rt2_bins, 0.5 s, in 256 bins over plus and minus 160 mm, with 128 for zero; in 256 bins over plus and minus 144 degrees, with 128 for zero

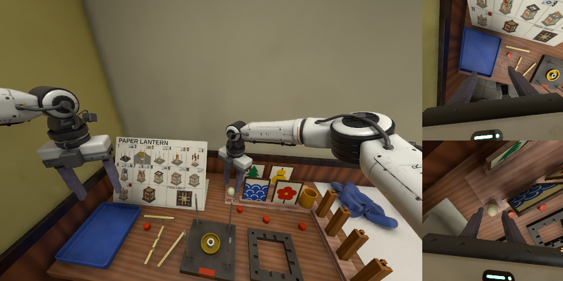R 582 -235 882, 0 0 -100, -89 -45 0, 49. L 540 200 1027, 0 0 -100, 0 -100 0, 80. Base. Camera 157 -24 1373, 83 -23 -50, -27 -96 0

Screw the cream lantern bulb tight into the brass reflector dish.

0 128 128 103 128 128 128 158 128 128 128 128 128 128 96 128 128 128
